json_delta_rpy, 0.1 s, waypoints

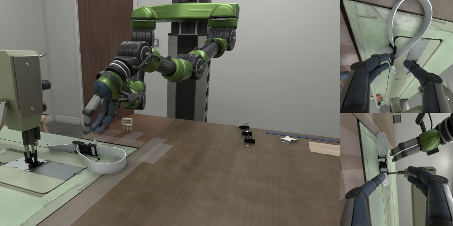R 779 -23 88, 94 32 -11, 10 2 99, 47, tips 0 -33 145, 12 32 146, -12 32 146. L 896 35 79, 27 -29 -92, 96 8 25, 30, tips 0 24 146, 12 -23 147, -12 -23 147. Camera 1416 436 280, -91 -33 -24, -35 94 3

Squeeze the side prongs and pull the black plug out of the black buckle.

{"right": {"position": {"x": 0.3, "y": -0.3, "z": -0.1}, "grip": 0.38, "thumb": {"thumb_x": 0.0, "thumb_y": 0.0, "thumb_z": -0.5}, "index": {"index_x": 0.0, "index_y": 0.3, "index_z": 0.1}, "middle": {"middle_x": 0.0, "middle_y": 0.3, "middle_z": 0.1}}, "left": {"position": {"x": 1.0, "y": -2.2, "z": -26.0}, "rotation": {"roll": 0.0, "pitch": 0.1, "yaw": 0.0}, "thumb": {"thumb_x": 0.0, "thumb_y": 0.2, "thumb_z": 0.1}, "index": {"index_x": 0.0, "index_y": -0.3, "index_z": 0.1}, "middle": {"middle_x": 0.0, "middle_y": -0.3, "middle_z": 0.1}}}
